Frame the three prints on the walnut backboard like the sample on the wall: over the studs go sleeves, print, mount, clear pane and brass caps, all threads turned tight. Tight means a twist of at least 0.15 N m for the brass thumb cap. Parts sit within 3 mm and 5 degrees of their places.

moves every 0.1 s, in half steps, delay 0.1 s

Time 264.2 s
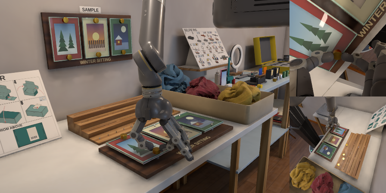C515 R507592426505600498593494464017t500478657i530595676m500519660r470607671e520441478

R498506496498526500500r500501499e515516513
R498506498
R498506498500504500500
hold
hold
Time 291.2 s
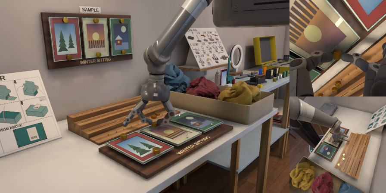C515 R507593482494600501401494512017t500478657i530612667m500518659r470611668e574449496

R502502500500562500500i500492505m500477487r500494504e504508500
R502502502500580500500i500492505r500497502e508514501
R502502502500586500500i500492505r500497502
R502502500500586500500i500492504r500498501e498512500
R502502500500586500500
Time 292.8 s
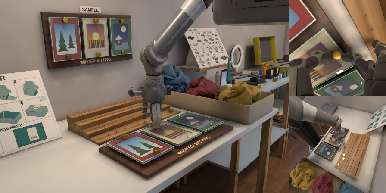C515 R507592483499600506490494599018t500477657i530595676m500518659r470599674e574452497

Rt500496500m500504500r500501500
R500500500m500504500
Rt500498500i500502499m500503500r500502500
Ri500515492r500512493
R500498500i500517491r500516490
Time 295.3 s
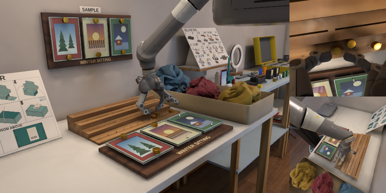C515 R507594524509599506581489557027t500474658i530625656m500524660r470625657e568456496

R502522500500498500500
R500520500
R500514500
R502506500
hold
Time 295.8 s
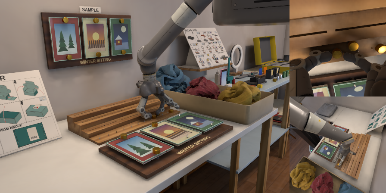C515 R507598524509599506581489558027t500474658i530625656m500524660r470625657e567460496

hold
Rt500508500m500491500
Rt500501500i500499501m500498499
Rt500503499i500494505m500495498r500497503
Rt500502499i500493506m500497498r500493506
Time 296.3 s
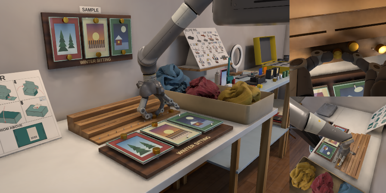C515 R508598524509599506581489558020t500477658i530624658m500520660r470624657e567460496

R500498500t500503499i500493506r500491507
R500494500i500492506m500497499r500492506
R500478500i500492506r500493506
R500460498t500502499i500492506m500496499r500492505e512470503
R503448490i500492505r500493505
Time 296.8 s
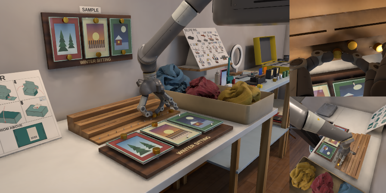C515 R508594524508599507581489558017t500478658i530612667m500519659r470612667e569456496

R508444477t500503499i500494504
R517454455500502500500r500495503e524446498
R527474430498506500500i500496502m500496498r500497501e522458498
R532490414498510500500i500497501e512464497
R535496406500514500500m500495498r500498501e508468497
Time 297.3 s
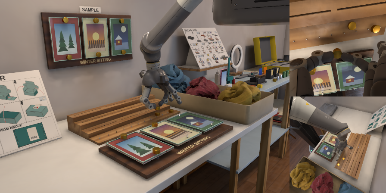C515 R513584509508599506583490554017t500478658i530604672m500518660r470605671e574442496

R537498402500516500500i500499501r500498501e508468495
R539498403498518500500e506474494
R539498403498520500500e506482496
R537498402498520500500e506488498
R537500400498518500500e508496501
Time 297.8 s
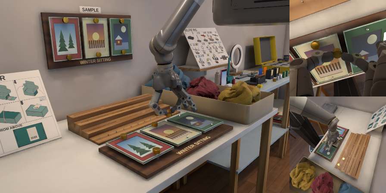C515 R524583482509600504592490539017t500478658i530603673m500518660r470603672e576436495

R537500402498518500500e508504501
R537498406498520500500e508512501
R535498410498518500500e510516503
R527498426500514500500e506522502
R520500449500510500500
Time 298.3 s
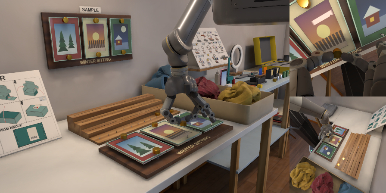C515 R534583457508600503597491523017t500478658i530603673m500518660r470603672e579439495

R512500471498506500500
hold
R500500498
hold
hold
R500510500
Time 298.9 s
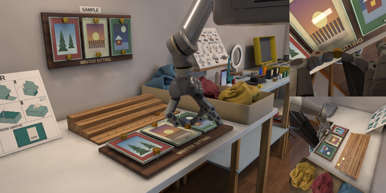C515 R536583453509600502597491521017t500478658i530603673m500518660r470603672e579440495

R500522500
R498528500
R498528500e502530504
R500522500
R502514500
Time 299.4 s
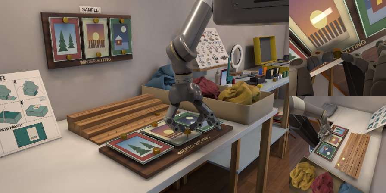C515 R535589453509600502597491521017t500478658i530603673m500518660r470603672e579447496

R500508500
R498506500
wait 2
Rm500497498
Rt500501500m500499500
Rt500499500m500501500
Rt500497500m500502500
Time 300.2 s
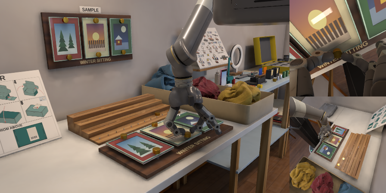C515 R535591453509600502597491521017t500479657i530603673m500519660r470603672e578448496

Rt500496500m500504500
Rt500495500m500505500
Rt500496500i500510493m500505500r500511494
Ri500515490r500515491
Ri500516489r500516489
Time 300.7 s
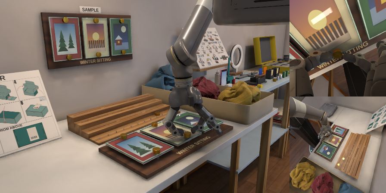C515 R535591453509600502597491521028t500473657i530610668m500525660r470612667e578449496

Ri500513490r500510492
hold
Ri500505496r500505496
R502498500r500505496
R504490500r500505496
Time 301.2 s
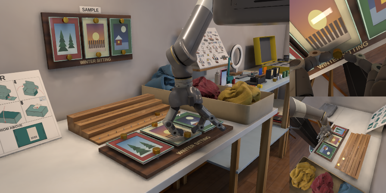C515 R536591453509600502597491521030t500473657i530624657m500525660r470622659e578448496

R508484503
R517490509
R527498514e530494496
R523506516i500500499
R513512513
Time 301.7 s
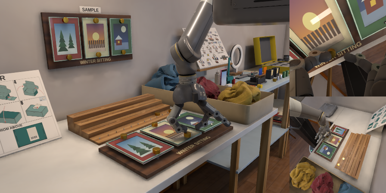C515 R540589456508600502597491521030t500473657i530624658m500525660r470625657e584445496

R518510507i500501499
R530508504
R529506484t500499502
R518506467e506524500
R488506467t500499503e484526505
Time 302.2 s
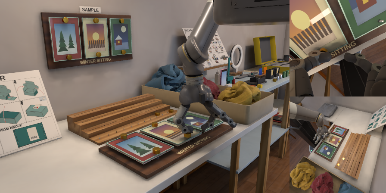C515 R545590454508600502598492521029t500473656i530625657m500525660r470625657e589446495

R465506479e460524505
R461506507
R474504532t500495504
R503506542
R527506536t500494504
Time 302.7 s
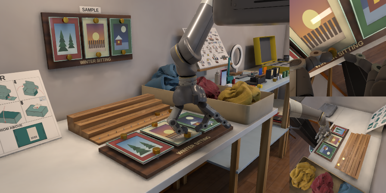C515 R539590456508600501597492521028t500474657i530625657m500525660r470625657e584446496

R540506507t500495504e534500496
R536508481t500496504e528518498
R515508461e498526502
R487508461e473530506
R465508479
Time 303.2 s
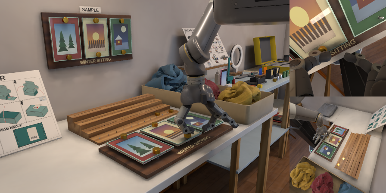C515 R544590452507600502598492520029t500473657i530625657m500525660r470625657e588448496

R459508507t500495504
R476508532
R499508544e504492498
R528508532t500494504
R543508509t500495504
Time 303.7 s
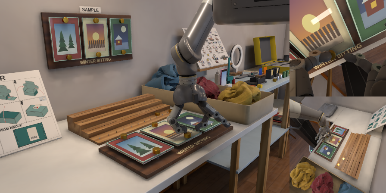C515 R541590457507600502597493521031t500471658i530625657m500525660r470625657e587446496

R536510481
R515510459
R487510461t500498503e473532506
R466510477e455528507
R464508505t500496504e460512505
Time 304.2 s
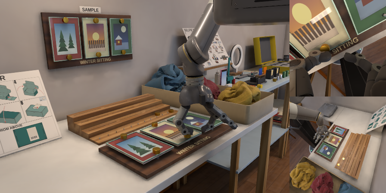C515 R542590451507600502598492520028t500474657i530625657m500525660r470625657e586449496

R474508530
R501508540
R528508534t500494504
R539508509
R538510481e522518498
